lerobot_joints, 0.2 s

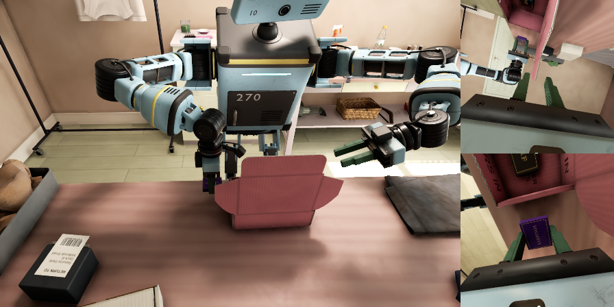R joints 127 44 -109 114 -87 77 -23, 455 -196 121, 1 0 -100, 100 3 1, 49. L joints 135 50 -117 93 -6 49 95, 544 136 284, 2 -93 -37, 100 4 -4, 31. Torso joints 422. Base. Camera 1044 -178 687, -79 5 -61, 5 100 1
{"right_j1.pos": 126.7, "right_j2.pos": 44.0, "right_j3.pos": -109.1, "right_j4.pos": 114.0, "right_j5.pos": -87.1, "right_j6.pos": 76.6, "right_j7.pos": -23.1, "right_grip.pos": 45, "left_j1.pos": 134.8, "left_j2.pos": 50.4, "left_j3.pos": -117.4, "left_j4.pos": 92.7, "left_j5.pos": -6.3, "left_j6.pos": 49.0, "left_j7.pos": 95.0, "left_grip.pos": 28, "t1.pos": 421.8, "forward.pos": 0.0, "left.pos": 0.0, "turn_left.pos": 0.0}

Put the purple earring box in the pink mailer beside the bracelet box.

{"right_j1.pos": 126.1, "right_j2.pos": 35.5, "right_j3.pos": -108.0, "right_j4.pos": 111.5, "right_j5.pos": -86.2, "right_j6.pos": 75.9, "right_j7.pos": -17.3, "right_grip.pos": 42, "left_j1.pos": 134.8, "left_j2.pos": 50.4, "left_j3.pos": -117.4, "left_j4.pos": 92.7, "left_j5.pos": -6.3, "left_j6.pos": 49.0, "left_j7.pos": 95.1, "left_grip.pos": 28, "t1.pos": 421.6, "forward.pos": 0.2, "left.pos": 0.0, "turn_left.pos": 0.0}
